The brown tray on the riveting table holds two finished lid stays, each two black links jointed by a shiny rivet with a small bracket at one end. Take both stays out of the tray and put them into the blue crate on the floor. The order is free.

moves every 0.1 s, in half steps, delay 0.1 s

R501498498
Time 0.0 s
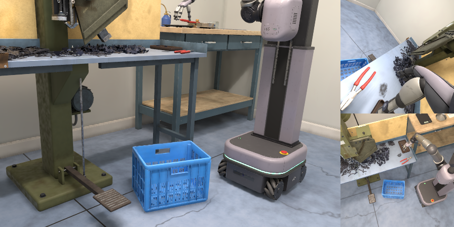C516 R523490706500600500427500431081t513490603i518589604m503590605r489590602e587416677

hold
Ri501500500r500491501
Rm501500500r500464495
Ri502500500m502500500r502446473
Rr502457456
Rr502480460
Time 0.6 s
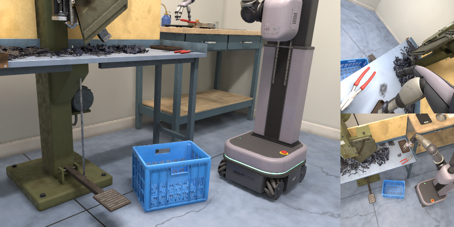C516 R523490705500600500427500431081t513490603i519589604m504590605r489553596e587416677

hold
hold
Rt500501500i500499500m500499500r500500498
R498500503t500509501i500488501m500491500
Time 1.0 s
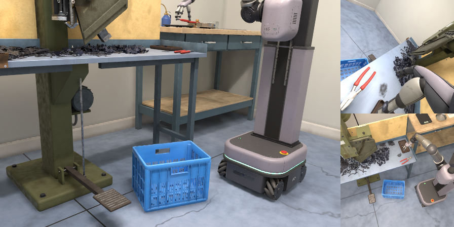C516 R523490705500600500427500431081t513489603i520589604m505590605r491533556e587416677

R494504508t500512501i500485501m500488500
R487506515499500502500t500515501i500487500m500488500
R479510522t500513500i500489500m500488500
R472512529498500503500t500513500i500488500m500488500
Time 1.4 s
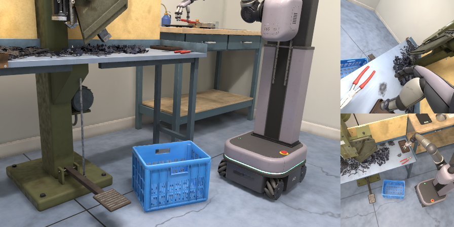C516 R522490707500600500427499431059t513503605i520573605m505577605r491534556e585416678

R464516536t500513500i500488500m500488500
R458520544498500503500t500512500i500488500m500488500
R452524549498502503500t500510500i500495500m500488500
R449526554498502503500t500508500i500495500m500495500
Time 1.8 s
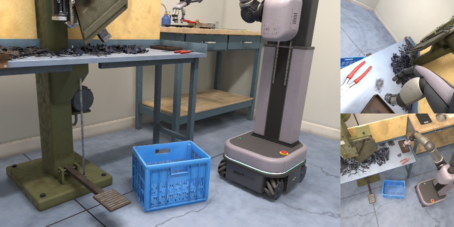C516 R515493713498600498427498431030t513518605i520559605m505562605r491534556e580418684

R446526555496502505500t500503500i500496500m500494500
R446526557496500505500t500500499i500499500m500499500
R446526557496500505500t501508498i500496499m500494498r500500498
R446526557496500505500t500502500i500499500m500498500r500500499
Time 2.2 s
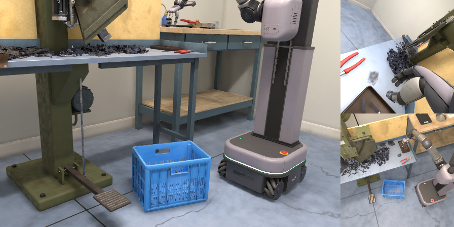C516 R506498723496600496427495432020t513523604i520556605m505556605r491534556e571423694

R446526555t500506499i500496499m500496499e463546565
R447526553498502506500t501512496i499492498m500494498r500500498
R450526553498502506500t500498500i500501500m500501500r500500501
R453522548m500503501
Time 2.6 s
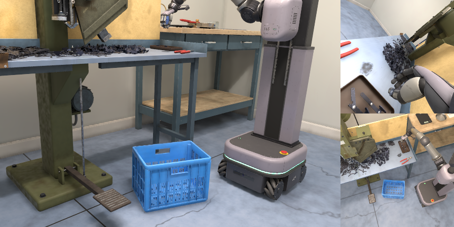C516 R497502732494600494427492432004t514533602i519549604m505550604r491534554e565431704

R458520544498500503500t499492503
R463518538498500503500
R468516534
R475512528498500503500
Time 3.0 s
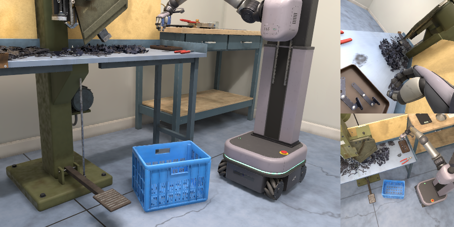C516 R490506739493599493427490433017t513525605i520554605m505554605r491534556e560440712

R479508522
R487506515
R490502510
hold
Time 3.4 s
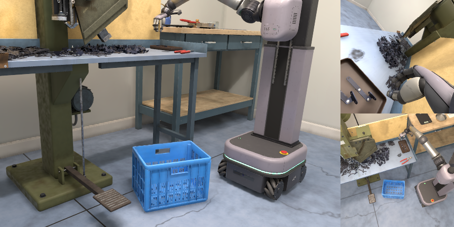C516 R486508743492599492427488433017t513525605i520554605m505554605r491534556e558446717

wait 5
R502498497
hold
hold
hold
hold
R503508500e502508504
R503526500e502524504
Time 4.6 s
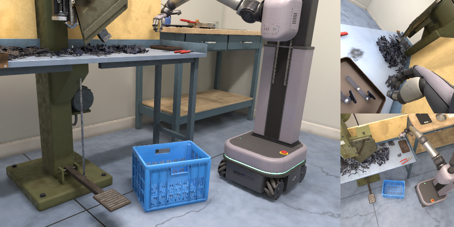C516 R486508743491599492427488433017t513525605i520554605m505554605r491534556e558447718

R503544500e501540506
R501554498e500552503
R501552498e499554502
R501542498e500550500
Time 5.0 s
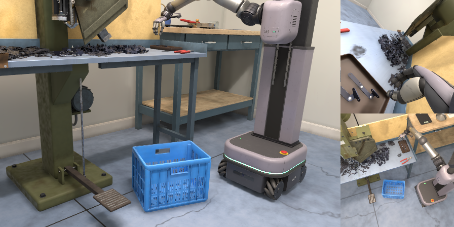C516 R486514743491599492427488433017t513525605i520554605m505554605r491534556e558451719

Re503534500
hold
hold
hold
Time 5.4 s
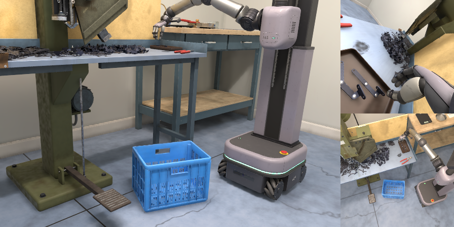C516 R486519743491599492427488433017t513525605i520554605m505554605r491534556e558458718

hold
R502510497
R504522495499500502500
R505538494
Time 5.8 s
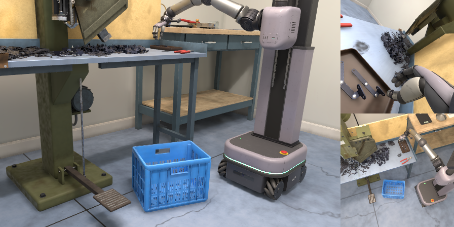C516 R486520743491599492427488433017t513525605i520554605m505554605r491534556e558458718

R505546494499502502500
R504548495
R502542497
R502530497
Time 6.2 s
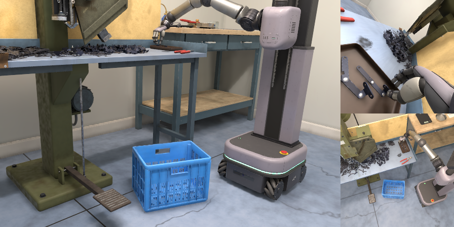C516 R486527742491599491427487433017t513525605i520554605m505554605r491534556e558460719

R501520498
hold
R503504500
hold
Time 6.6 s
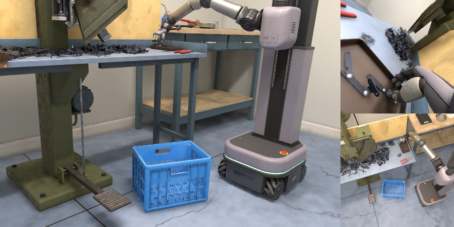C516 R486531742491599492427487433017t513525605i520554605m505554605r491534556e557461719

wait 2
R496496505503498502500
R491494513508498506500
R485496521513498509500
R481498526515498513500
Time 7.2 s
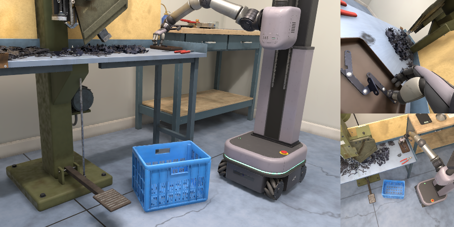C516 R486531743490599493427488433017t513525605i520554605m505554605r491534556e557462720

R484498523515498513500
R487500518512498511500
hold
hold
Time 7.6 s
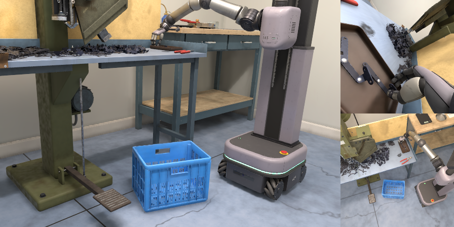C516 R482531747483599501429488431017t513525605i520554605m505554605r491534556e557463720

hold
hold
Rt500506499i500497500m500496500
Rt500507499i500496500
Rt500506500i500496500m500495500
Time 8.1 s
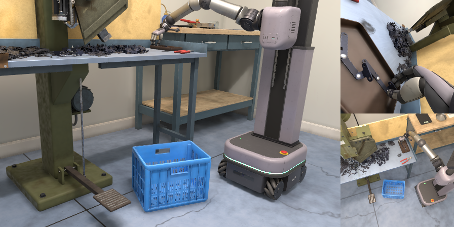C516 R482531748482598502429488430013t513527605i520553605m505552605r491534556e557463721

Rt500504500i500496500m500495500
Rt500503500i500496500m500495500
Rt500504500i500496500m500495500
Rt500504500i500495500m500495500
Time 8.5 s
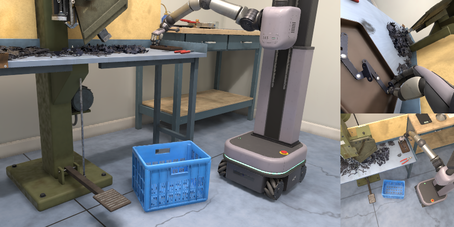C516 R482531748482598502429488430003t513532604i520549605m505547605r491534556e557463721

Ri500495500m500499500
Rt500501499m500499499
Rt500506498i499499499m500497498r500500499
Rt501510496i499497498m500495497r500500498
